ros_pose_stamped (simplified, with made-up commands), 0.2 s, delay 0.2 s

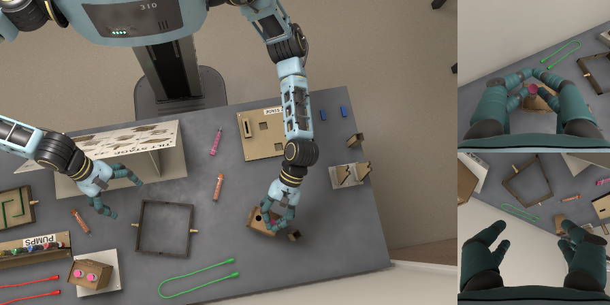R 476 -114 1050, 39 41 -82, -73 69 0, 84, tips 19 -50 131, 19 50 131, -19 50 131, -19 -50 131. L 590 265 947, 72 -39 -57, -47 -88 0, 0, tips 18 4 130, 19 -9 131, -19 -15 131, -19 13 131. Base. Camera 628 138 2101, -21 3 -98, 13 99 0
right_pose: {position: {x: 0.4761, y: -0.1138, z: 1.0502}, orientation: {x: -0.378, y: 0.877, z: 0.118, w: 0.274}}
right_gripper: {position: 0.0836}
right_thumb: {thumb_x: 0.0186, thumb_y: -0.0500, thumb_z: 0.1309}
right_index: {index_x: 0.0186, index_y: 0.0498, index_z: 0.1311}
right_middle: {middle_x: -0.0186, middle_y: 0.0497, middle_z: 0.1310}
right_ring: {ring_x: -0.0186, ring_y: -0.0495, ring_z: 0.1311}
left_pose: {position: {x: 0.5897, y: 0.2646, z: 0.9474}, orientation: {x: 0.859, y: -0.217, z: 0.450, w: 0.113}}
left_gripper: {position: 0.0000}
left_thumb: {thumb_x: 0.0182, thumb_y: 0.0043, thumb_z: 0.1303}
left_index: {index_x: 0.0186, index_y: -0.0089, index_z: 0.1305}
left_middle: {middle_x: -0.0186, middle_y: -0.0150, middle_z: 0.1308}
left_ring: {ring_x: -0.0186, ring_y: 0.0132, ring_z: 0.1310}
base: {forward: 0.0000, left: 0.0000, turn_left: 0.000}

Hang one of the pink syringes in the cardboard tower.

right_pose: {position: {x: 0.4761, y: -0.1139, z: 1.0502}, orientation: {x: -0.378, y: 0.877, z: 0.118, w: 0.274}}
right_thumb: {thumb_x: 0.0186, thumb_y: -0.0503, thumb_z: 0.1307}
right_index: {index_x: 0.0186, index_y: 0.0503, index_z: 0.1309}
right_middle: {middle_x: -0.0186, middle_y: 0.0508, middle_z: 0.1309}
right_ring: {ring_x: -0.0186, ring_y: -0.0502, ring_z: 0.1310}
left_pose: {position: {x: 0.5893, y: 0.2651, z: 0.9189}, orientation: {x: 0.859, y: -0.216, z: 0.450, w: 0.112}}
left_thumb: {thumb_x: 0.0182, thumb_y: 0.0028, thumb_z: 0.1298}
left_index: {index_x: 0.0186, index_y: -0.0059, index_z: 0.1287}
left_middle: {middle_x: -0.0186, middle_y: -0.0105, middle_z: 0.1293}
left_ring: {ring_x: -0.0186, ring_y: 0.0096, ring_z: 0.1296}
base: {forward: 0.0002, left: 0.0002, turn_left: 0.000}
